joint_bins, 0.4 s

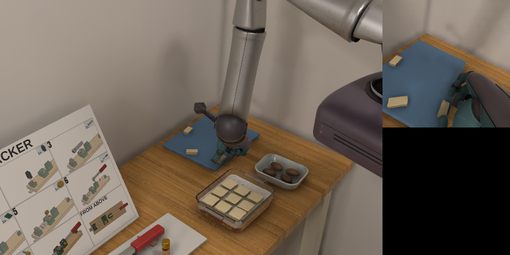R joints -13 81 14 100 70 -54 24, 484 74 23, 32 9 -94, 28 -96 0, 22, tips 17 21 107, 16 73 108, 6 44 74, -10 40 66, -21 39 59. Torso joints 932. Camera -406 953 935, 63 -54 -55, -64 -77 3

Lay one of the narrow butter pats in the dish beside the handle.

127 133 128 122 130 127 129 60 128 128 128 128 128 128 128 128 128 128 128 128 128 128 128 128
